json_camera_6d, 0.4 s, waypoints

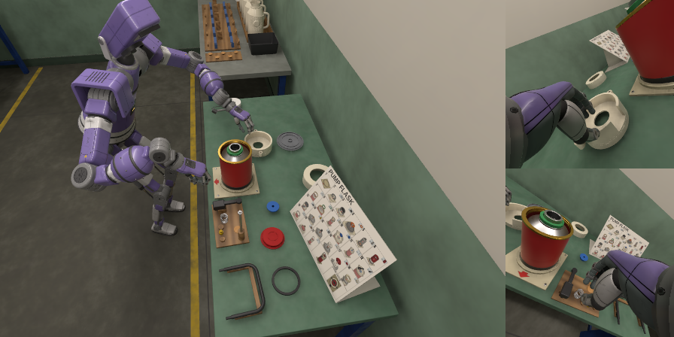R -213 52 1147, 1 67 74, 100 -5 3, 18, tips 15 31 124, 24 63 126, 6 63 125, -10 41 66. L -34 -204 1560, 30 76 57, -79 -13 60, 28, tips 15 -25 124, 24 -68 126, 6 -68 125, -10 -40 66. Base. Camera 1122, 0 -67 -75
{"right": {"position": [-0.213, 0.052, 1.147], "rotation": [-0.057, -0.743, 0.667, 0.998, -0.047, 0.033], "gripper": 0.018, "thumb": [0.015, 0.031, 0.124], "index": [0.024, 0.063, 0.126], "middle": [0.006, 0.063, 0.125], "ring": [-0.010, 0.041, 0.066]}, "left": {"position": [-0.034, -0.204, 1.560], "rotation": [-0.530, 0.635, -0.562, -0.791, -0.132, 0.597], "gripper": 0.028, "thumb": [0.015, -0.025, 0.124], "index": [0.024, -0.068, 0.126], "middle": [0.006, -0.068, 0.125], "ring": [-0.010, -0.040, 0.066]}, "base": [0.000, 0.000, 0.000]}

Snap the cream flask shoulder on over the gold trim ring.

{"right": {"position": [-0.213, 0.052, 1.147], "rotation": [-0.057, -0.743, 0.667, 0.998, -0.047, 0.033], "gripper": 0.017, "thumb": [0.015, 0.031, 0.124], "index": [0.024, 0.063, 0.126], "middle": [0.006, 0.063, 0.125], "ring": [-0.010, 0.041, 0.066]}, "left": {"position": [-0.032, -0.173, 1.594], "rotation": [-0.523, 0.638, -0.565, -0.793, -0.120, 0.597], "gripper": 0.028, "thumb": [0.015, -0.024, 0.124], "index": [0.024, -0.068, 0.125], "middle": [0.006, -0.068, 0.125], "ring": [-0.010, -0.040, 0.066]}, "base": [0.000, 0.000, 0.000]}
